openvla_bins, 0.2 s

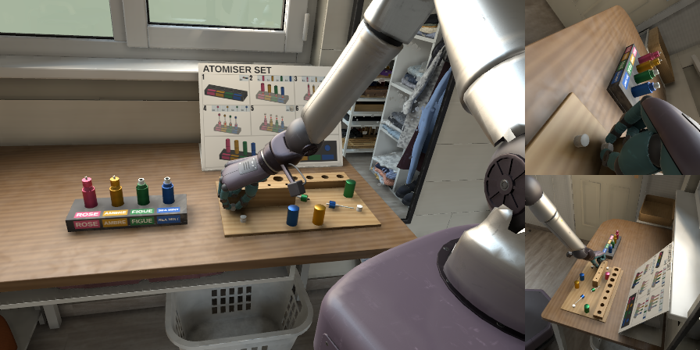R -65 68 821, -20 65 74, -97 -2 -24, 0, tips 15 36 124, 16 59 125, 6 43 72, -10 40 64, -21 39 57. Camera 479, 7 -88 -47

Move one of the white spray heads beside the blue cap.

130 117 121 128 128 128 0 128 126 129 128 130 129 128 128 127 128 128 127 129 129 127
